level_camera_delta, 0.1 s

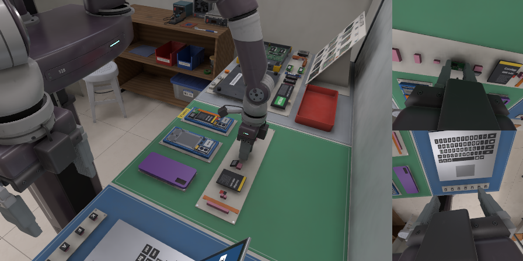R -186 296 214, 0 100 0, -37 0 -93, 94. L 169 536 558, -1 100 0, -46 0 -89, 31. Base. Camera 1362, 2 63 78, 100 -2 0

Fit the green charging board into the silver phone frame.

R500500500500500500500 L496487502500500500498 B500500500
